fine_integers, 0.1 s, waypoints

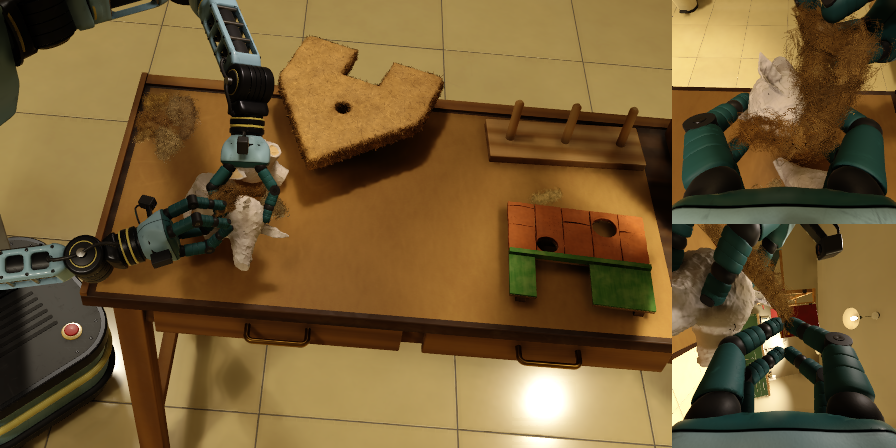R 572 245 192, 44 87 23, -9 -21 97, 0, tips 19 -7 130, 19 8 130, -19 6 130, -19 -6 130. L 542 312 128, 55 -50 -67, -69 -73 -2, 63, tips 19 39 131, 19 -40 131, -19 -34 131, -19 34 131. Camera 1375 -338 1342, -45 47 -76, 67 74 7
57183,24476,19223,4242,17062,21608,0,1876,-717,13024,1857,818,13048,-1857,643,12978,-1857,-628,12971,54242,31166,12845,24423,-9873,11078,6313,1928,3917,13076,1857,-4016,13125,-1857,-3360,13072,-1857,3377,13108

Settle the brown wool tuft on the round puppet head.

57218,24433,19250,4243,17061,21607,0,1870,-406,12892,1857,188,12815,-1857,168,12787,-1857,-162,12767,54258,31107,12867,24420,-9875,11080,4785,1897,2817,12978,1857,-2126,12855,-1857,-2247,12893,-1857,2178,12913
